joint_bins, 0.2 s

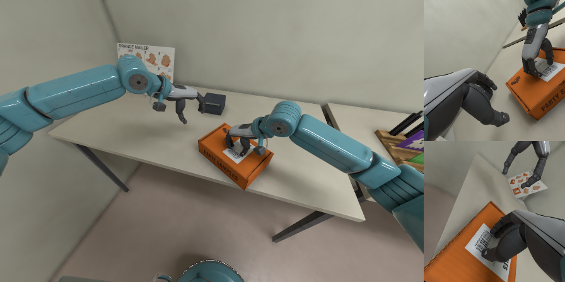R joints 71 32 -63 105 58 -69 16, 529 -55 91, 0 0 -100, 65 76 0, 39, tips 15 20 125, 21 73 125, 4 73 125. L joints 97 44 -81 100 79 -50 13, 593 110 191, 12 -13 -98, -69 70 -18, 60, tips 15 -9 124, 21 -84 125, 4 -84 125. Torso joints 228. Base. Head 5 47. Camera 180 7 502, 68 6 -73, 9 -100 0

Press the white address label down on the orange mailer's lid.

128 128 128 128 128 128 128 102 128 128 128 128 128 128 128 128 128 128 128 128 128 128 128 128 160 128 128 128 128 128 128 128 128 128 128 128 128 128 128 128
